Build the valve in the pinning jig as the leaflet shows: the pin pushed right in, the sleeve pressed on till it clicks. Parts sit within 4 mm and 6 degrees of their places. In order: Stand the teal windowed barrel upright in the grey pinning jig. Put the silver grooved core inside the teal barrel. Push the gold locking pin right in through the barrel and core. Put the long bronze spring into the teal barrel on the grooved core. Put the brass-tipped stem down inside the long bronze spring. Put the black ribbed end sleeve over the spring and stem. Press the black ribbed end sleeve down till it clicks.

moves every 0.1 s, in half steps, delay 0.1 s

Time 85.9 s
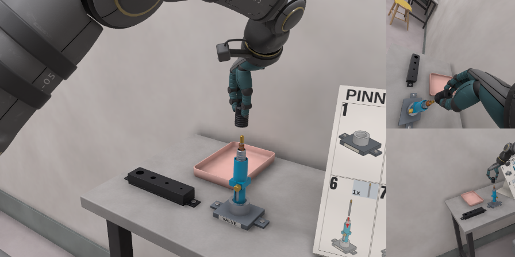C522 R520562424501600499478501598019t513522605i521553605m505555605e481499339

hold
hold
hold
hold
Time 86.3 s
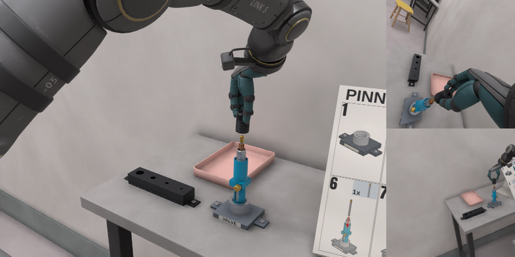C522 R520564423500600500477500597019t513522605i521553605m505555605e483499338

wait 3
R497506500499500496500
R497516500498500494500
R497526500
R499532498
R499536498
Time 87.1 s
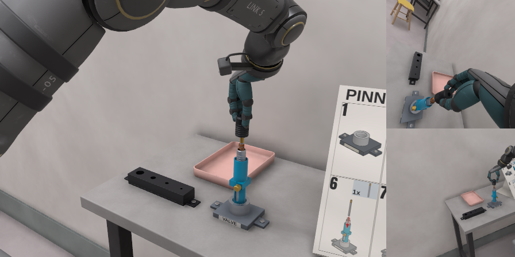C522 R520567423502600499477501597019t513522605i521553605m505555605e482499338

R500536500
R500536500
R500536500
R502536499
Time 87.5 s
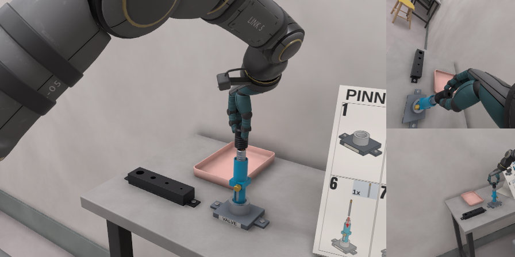C522 R520573423503600499477501597019t513522605i521553605m505555605e484500338

R502532499
R502522499
R500512500
hold
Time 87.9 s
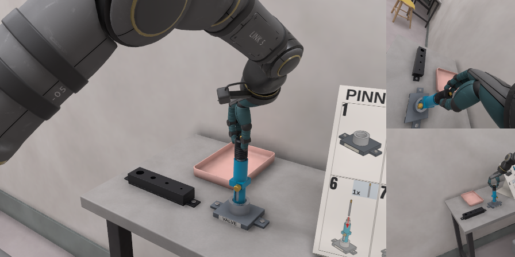C522 R520578423502600499477501597019t513522605i521553605m505554605e485502339

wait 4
R500502500
hold
hold
R501500502t501503500i499499500m500498500
Rt500501500i500501500m500500501
R500498500t500499500m500501500
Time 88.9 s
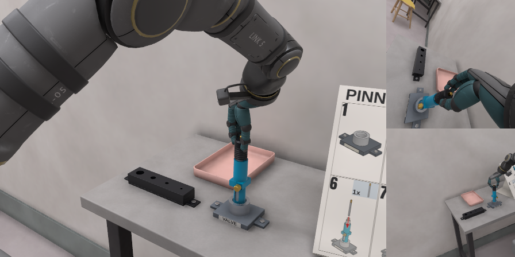C522 R520578423503600499477501597020t513522605i520553605m505554606e485502339

R500498500t500498500i500502500m500502500
R502496499t500498500i500502500m500503499
R502494499t500497500i500503500m500503500
R502486499501500502500t500493500i500509500m500508500
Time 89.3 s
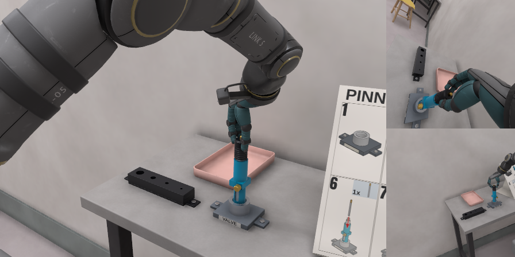C522 R520578423502600499477501597024t513520605i520556605m506557605e485502339

R501478502i500509500m500508500
R499470506501500504500t500495499
R497468513
R495474522
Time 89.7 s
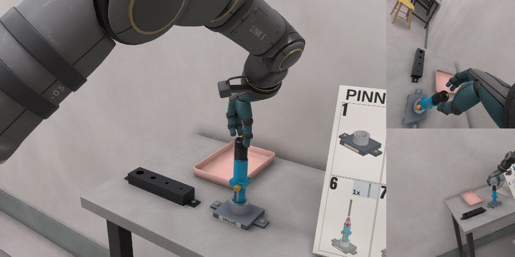C522 R520574423501600500477500597039t513513605i520565605m506565605e485502338

R494482528
R496490524501500502500
hold
hold
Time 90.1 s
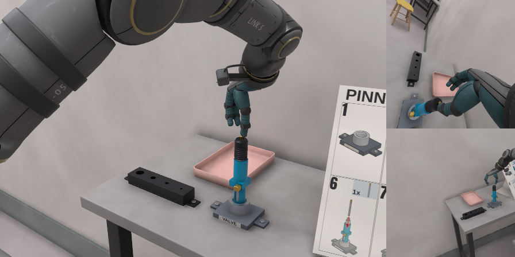C522 R519572427500600500477500597040t513513604i521565605m506565605e484502341

hold
hold
R500500500
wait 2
R499506498
R499510498
R499516498
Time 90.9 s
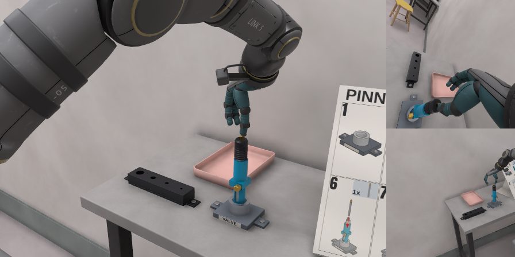C522 R519572427500600500477500597040t513513604i521565605m506565605e485503341

R500518500
R500518500
R500520500
R500522500
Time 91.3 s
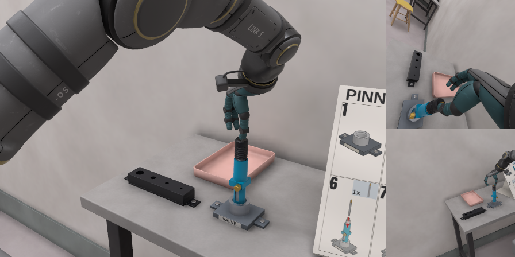C522 R519574427500600500477500597040t512512604i521565605m506565605e485503341

R500528500t500501501
R501532502498500501500t501503501
R501536502
R501536502t503505501
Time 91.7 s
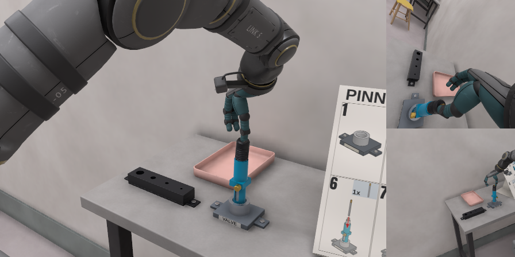C522 R519575427501600500477500597043t510509604i521565605m506565605e485504342

Rt505507501
R503522500t507508501
R501502502t507508501
R502486499t505507500
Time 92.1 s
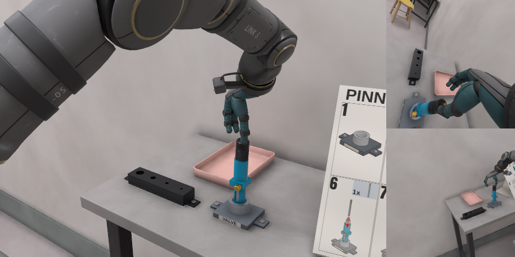C522 R518575427502600498478502597042t511511604i521565605m506565605e485504343

R502474496t504506500
R506474485t502504500
R507480474t499500500
R507500471t497497500
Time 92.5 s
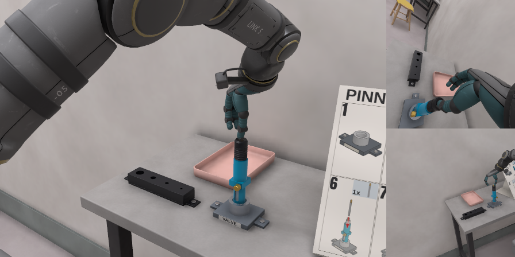C522 R519573427500600499477501597036t516517605i521565605m506565605e484503341

R507518477t497496500
R504532486
R502536493t499498500
R500528497
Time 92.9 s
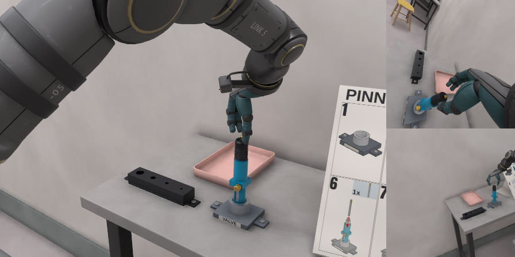C522 R520574423500600500477500597039t513514605i521565605m506565605e485502338

hold
hold
hold
hold
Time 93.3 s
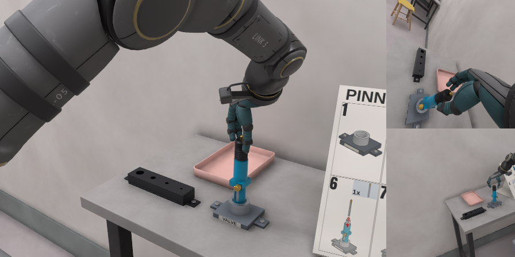C522 R520578422500600500477500597039t513513605i521565605m506565605e486503338

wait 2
Rt500506500i499495500m500495500
hold
Ri500495500m500495500
Rt500505500i500495500m500494500
Rt500505500i500495500m500495500
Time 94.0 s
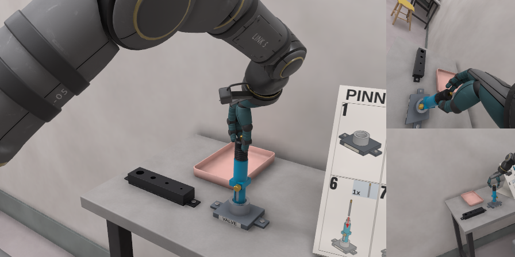C522 R520578422500600500477500597030t513518605i520560605m506561605e486503338

Rt500505500i500495500m500494500
Rt500505500i500495500m500494500
Rt499500500i500495500m500499500
Ri500495500m500500499
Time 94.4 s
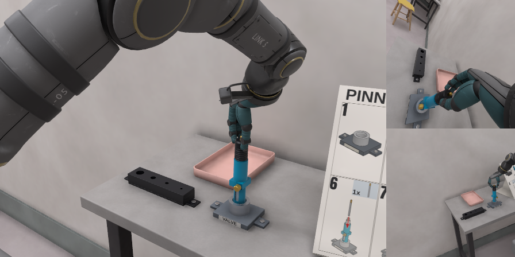C522 R520578422500600500477500597020t513522605i520554605m506555606e486503338

Rt500506498i500499499m500496498
Rt501510498i500499499m500495499
Rt501508498i500500499m500496499
hold
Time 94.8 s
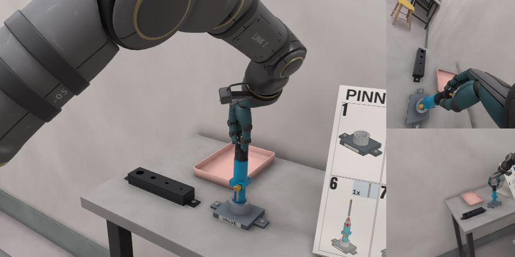C522 R520578422500600500477500597019t513522605i520553605m506555605e486503338

Rt500506499i499498500
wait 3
R500496500
R500494500i500498499
R500490500
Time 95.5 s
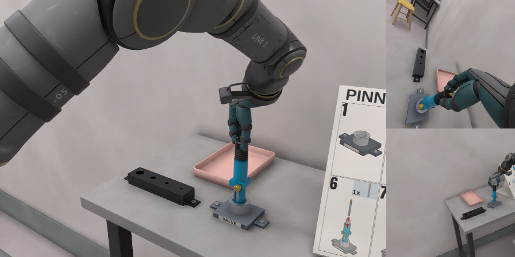C522 R520578422500600500477500597019t513523605i520553606m506555606e486503338

R500488500t501507498
R500488500
Rm499495498
hold
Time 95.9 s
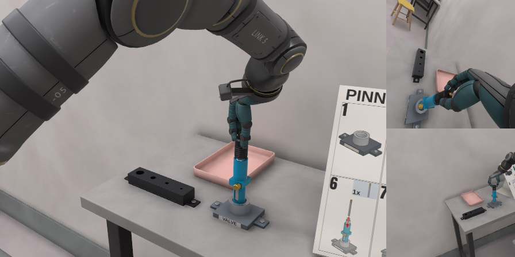C522 R520576422500600500477500597019t514523605i520554605m506555606e485502338

hold
hold
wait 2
R502498499500494500500
R502498499500490500500
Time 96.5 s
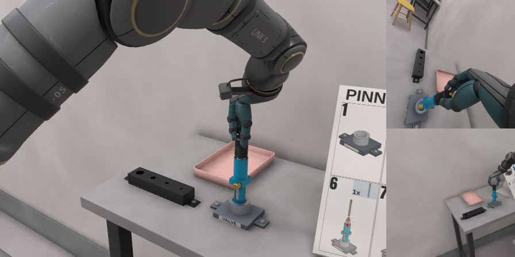C522 R520576422500600500477500597019t514523605i520554605m505554606e485502338

R502500499500488500500
R500502500500490500500t499507499
R500506500
R498508501
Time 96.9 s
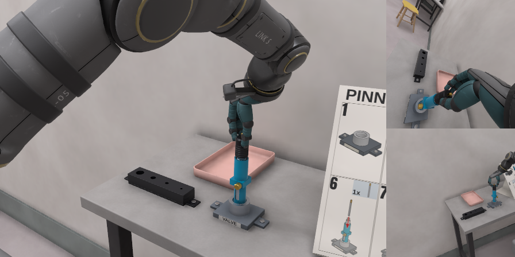C522 R520576422500600500472500596019t514523605i520554605m505554606e486504339

R500506500
hold
hold
hold
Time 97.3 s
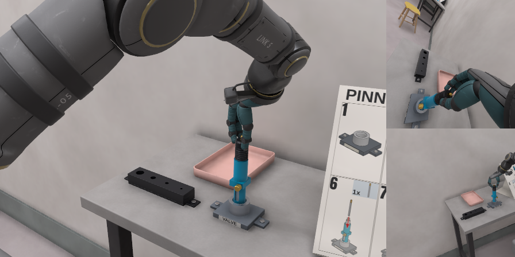C522 R520578422500600500471500596019t513523605i520553605m505554606e487504339

R500500500t500504499i500499500m500498499
Rt501500500i500500501m500499500
Rt500499500i500501500m500501500
Rt500498500i500502500m500502500
Rt500498500i500503500m500503500
Rt500497500i500503500m500503500
Rt500493500i500507500m500507500
Rt500495500
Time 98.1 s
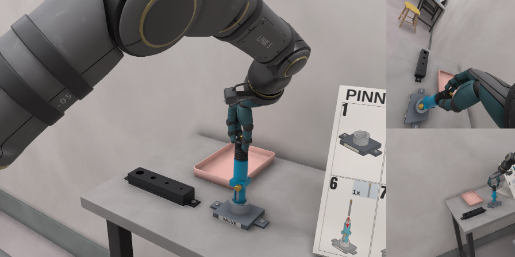C522 R520578422500600500471500596026t513519605i520557606m505559606e487504339

Rm500504500
hold
hold
Rt500500499
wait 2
R500492500
R500478500
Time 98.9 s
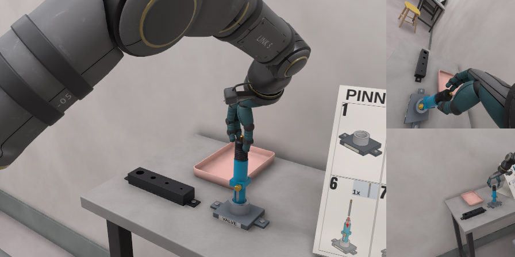C522 R520578422500600500471500596035t513515604i520563606m505564606e487504339

R499456498
R499436496
R494418489
R486404480
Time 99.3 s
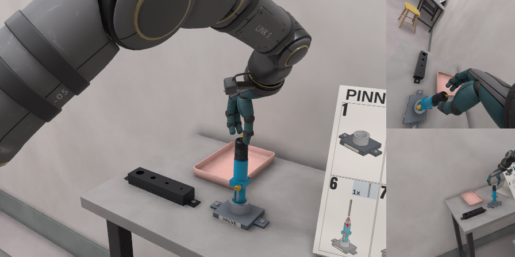C522 R520572422500600500471500596035t513515604i520563606m505564606e485502338

R479402471
R475412466
R479434471
R488462482
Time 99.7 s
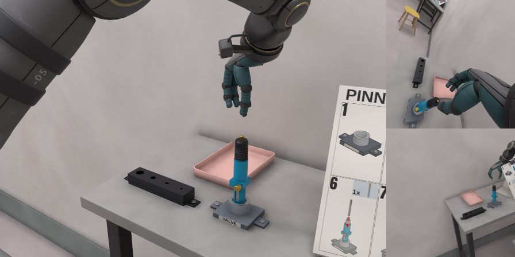C522 R517557419500600500471500596035t513515604i520563606m505564606e480495334

hold
hold
hold
hold
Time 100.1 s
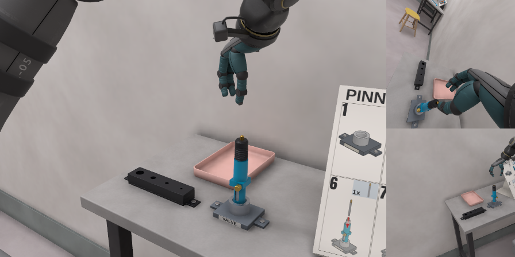C522 R515553416500600500471500596035t513515604i520563606m505564606e477493333

hold
hold
hold
hold
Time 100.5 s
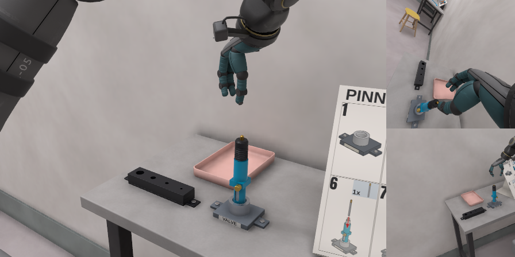C522 R515553416500600500471500596035t513515604i520563606m505564606e477493333

hold
hold
hold
hold
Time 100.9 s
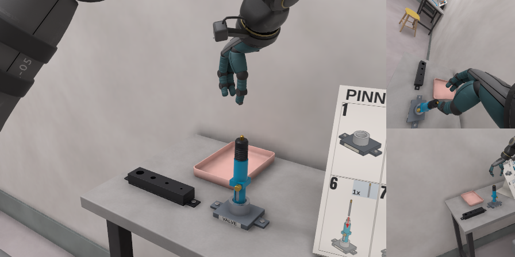C522 R515553416500600500471500596035t513515604i520563606m505564606e477493333

done
